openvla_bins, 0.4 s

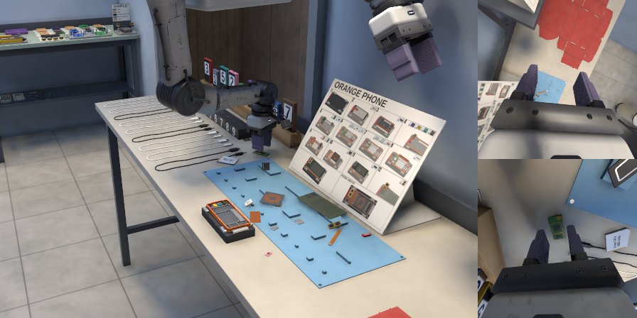R 73 -49 1624, 0 91 41, -57 33 -75, 34. L 304 -157 854, 37 93 -5, -76 27 -59, 63. Base. Camera 645, 0 -91 -41

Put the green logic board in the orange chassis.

128 132 130 128 128 128 93 128 128 128 128 128 128 171 128 128 128
